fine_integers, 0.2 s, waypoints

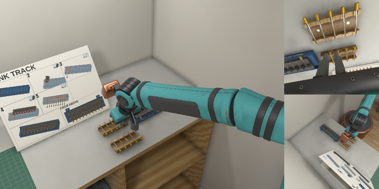R 624 337 56, 33 9 -94, -29 96 -1, 15. Camera -109 496 824, 73 -24 -64, -32 -95 0
62419,33732,5584,-4082,27700,573,1492

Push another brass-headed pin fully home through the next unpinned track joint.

62512,33755,5248,-4139,27672,736,1492
